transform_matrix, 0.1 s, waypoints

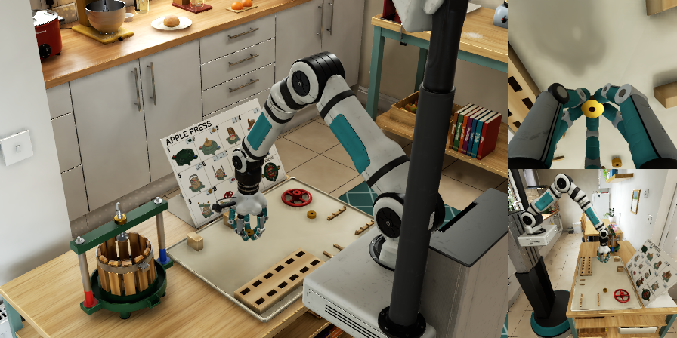R 597 -64 84, 0 0 -100, 29 -96 0, 23, tips 0 -18 147, 17 -5 146, 11 16 146, -12 17 146, -18 -6 146. Base. Camera -504 1041 1251, 60 -61 -52, -72 -70 0
matrix: 0.956 0.293 0.000 0.597 0.293 -0.956 0.001 -0.064 0.000 -0.001 -1.000 0.084; gripper: 0.023; thumb: 0.000 -0.018 0.147; index: 0.017 -0.005 0.146; middle: 0.011 0.016 0.146; ring: -0.012 0.017 0.146; little: -0.018 -0.006 0.146
base: 0.000 0.000 0.000

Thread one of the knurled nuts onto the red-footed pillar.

matrix: 0.956 0.293 -0.001 0.596 0.293 -0.956 0.000 -0.063 0.000 0.000 -1.000 0.085; gripper: 0.009; thumb: 0.000 -0.003 0.138; index: -0.001 0.002 0.135; middle: 0.000 -0.003 0.134; ring: -0.002 -0.003 0.133; little: 0.002 0.000 0.134
base: 0.000 0.053 0.000
